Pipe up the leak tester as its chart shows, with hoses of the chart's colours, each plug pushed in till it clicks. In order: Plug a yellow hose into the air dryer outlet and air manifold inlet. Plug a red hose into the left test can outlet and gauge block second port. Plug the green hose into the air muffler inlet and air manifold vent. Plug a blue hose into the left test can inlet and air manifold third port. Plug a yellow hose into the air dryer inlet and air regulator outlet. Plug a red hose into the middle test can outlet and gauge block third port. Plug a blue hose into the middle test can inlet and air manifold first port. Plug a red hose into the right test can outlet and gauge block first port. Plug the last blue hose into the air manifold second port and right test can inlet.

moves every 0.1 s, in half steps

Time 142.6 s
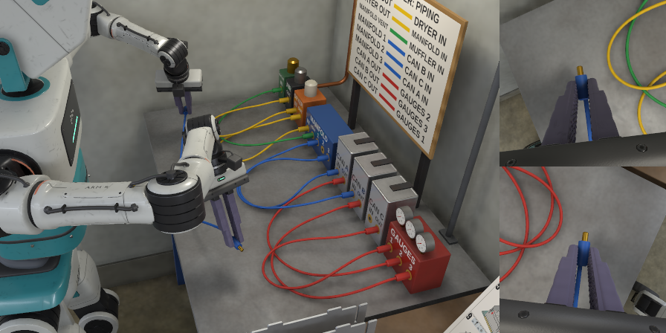C537 R494714462525592469420502440015e471638409 L453714602504592540600498496015e387645614

R574454531505466497500 L585454490497534495500
R574454531505466497500 L585454490497536495500
R572456531505468497500 L583456490497534493500
R557464524503474496500 L568464493499526496500
R541474519502480498500 L548474494498520498500
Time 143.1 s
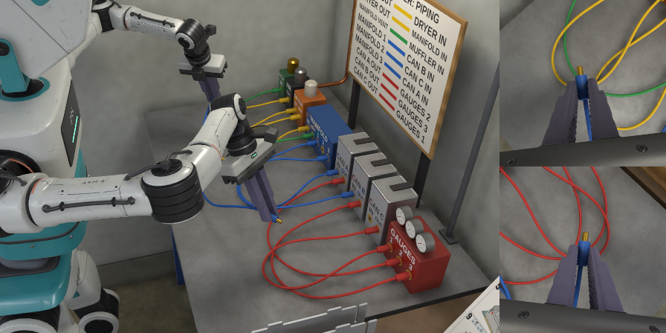C537 R513702470534592482441506419015e470633410 L475702600518592534594494466015e397642612

R523486510 L525486496
R506496503500496498500 L508496499500504498500
hold
hold
hold
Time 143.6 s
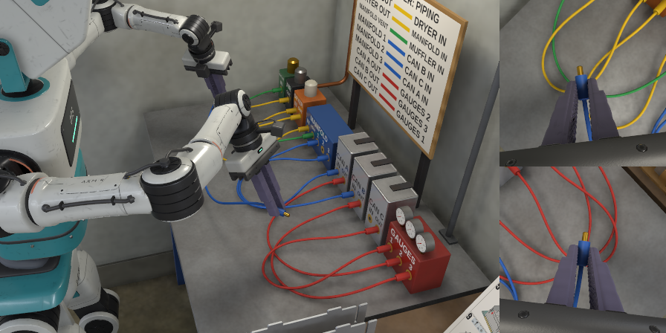C537 R516700472536592484446507416015e470633410 L478700599521592533592493461015e398641611

hold
hold
R502500498
hold
R500500500
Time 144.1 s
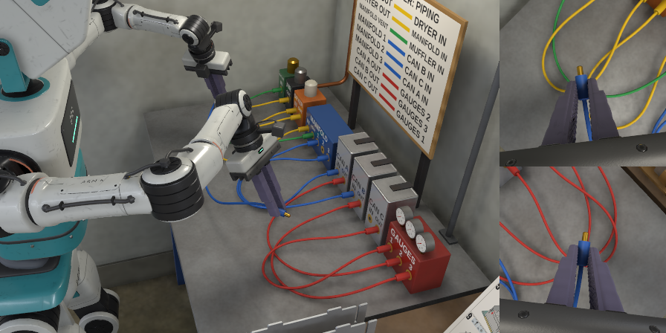C537 R516700471536592484445507416015e470633410 L478701599521592533592493461015e398641611

hold
hold
hold
B505500500
B517500500
B533500501
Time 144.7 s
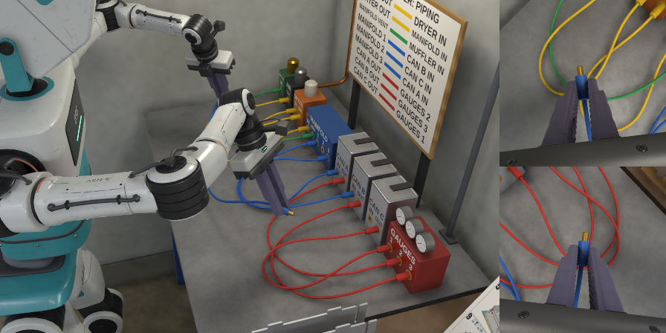C537 R520700472537592484446507416015e473633411 L482700600521592533592493461015e401641612

B544500501
B546500501
B539500501
B525500500
L496496499
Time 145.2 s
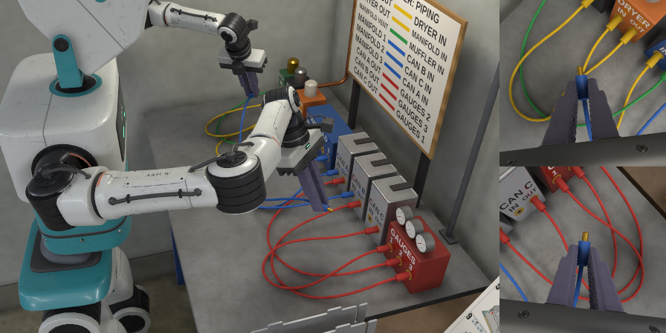C537 R541701476536592484446507416015e495633415 L503701604520592533592494462015e421641615

L496496499500500498500
hold
hold
L502502500
hold
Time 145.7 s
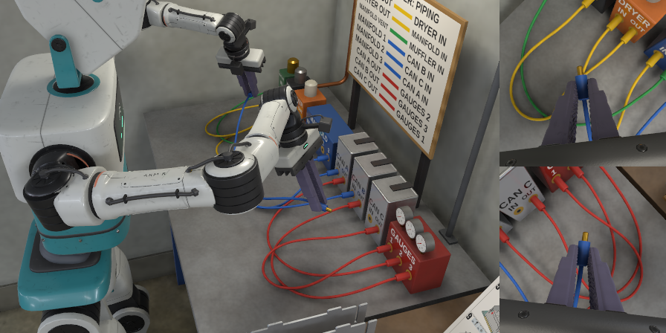C537 R540701476536592484446507416015e494633414 L502701604521592533592493462015e421641616

hold
hold
hold
hold
hold
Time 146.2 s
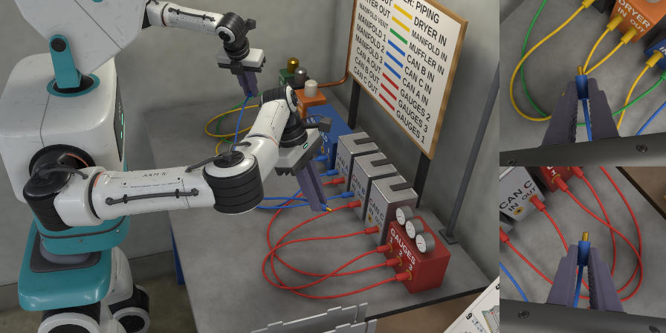C537 R540700476536592484446507416015e494633414 L502700604521592533592493462015e421641616

R507506505500492500500 L512506488500508500500
R516512511502484498500 L526512476498516498500
R524518516504476499500 L541518464498526498500
R529522519504470499500 L549522454496532497500
R533526522504466499500 L554524448497534495500
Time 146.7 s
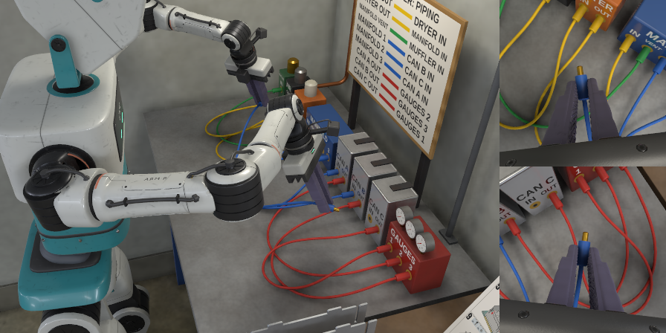C537 R546705480539592494464509407015e495635413 L511705594529592526582491443015e426642614

R532526524505466497500 L556526449497536495500
R530524524505466497500 L553524450497536495500
R530524524504466499500 L553524450497536495500
R530524524504466499500 L554524448497536495500e533504483
R530524524505466497500 L554524448497534495500
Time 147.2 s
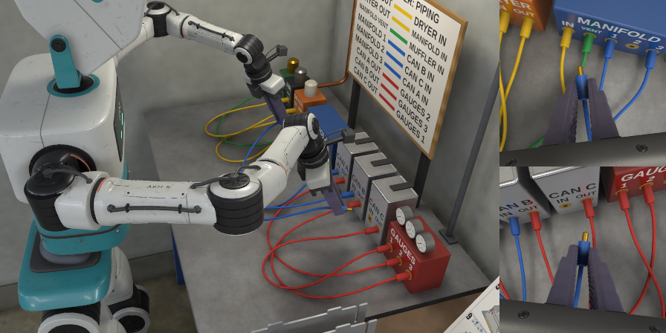C537 R554712486540591511496513401015e495642412 L527712580538592512557487419015e435645610

R531524522507466497500 L552524448497534495500
R531526522506466499500 L552526448497536495500
R530534524504466499500 L553530450497534495500
R530542524502470498500 L550538456499530496500
R527550517502482498500 L539550476499520496500
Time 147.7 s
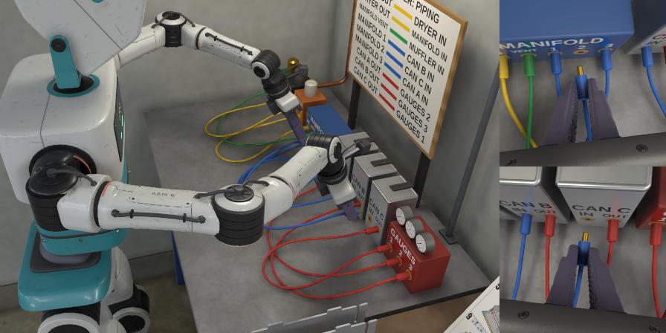C537 R563722492535590526526517405015e496650414 L541721567543590497529483406015e445649604

R523554510 L527554495
R523540508500498498500 L526542504e515514486
R527520509 L527522507
R527506507 L527508509500500500500
R521502506 L521502508
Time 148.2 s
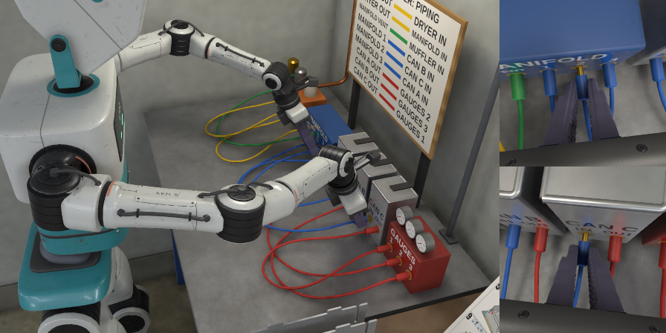C537 R569729495535590527528517406015e496656421 L548729568543590496528482406015e450654599

R514498502 L511500506
hold
R508500501
hold
R506500501 L508500501
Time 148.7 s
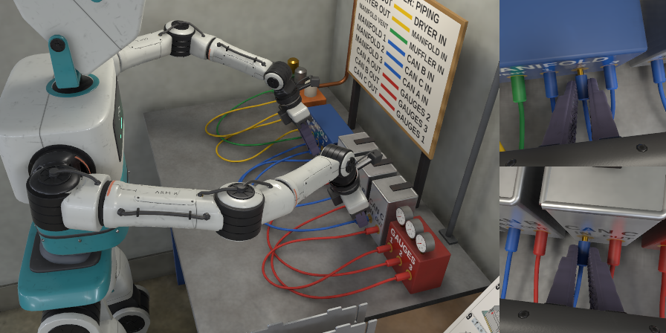C537 R570729495535590527528517406015e496656423 L548729568543590496528482406015e451654598

R512500502 L515500505
R519500505 L523500506
R527500507 L525500506
R531500509 L531500507
R529500509
